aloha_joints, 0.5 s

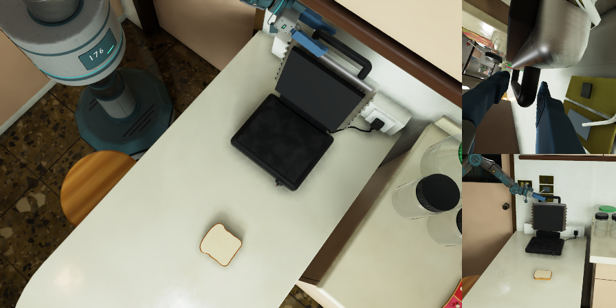R joints -30 43 93 25 -28 -21, 773 368 364, 89 29 -34, -33 94 -6, 52. Torso joints 258. Camera 919 -254 1163, -16 23 -96, 78 63 2
[-0.518, 0.753, 1.619, 0.428, -0.484, -0.373, 0.58, 0.258]

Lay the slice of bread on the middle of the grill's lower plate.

[-0.516, 0.749, 1.624, 0.421, -0.484, -0.368, 0.58, 0.258]
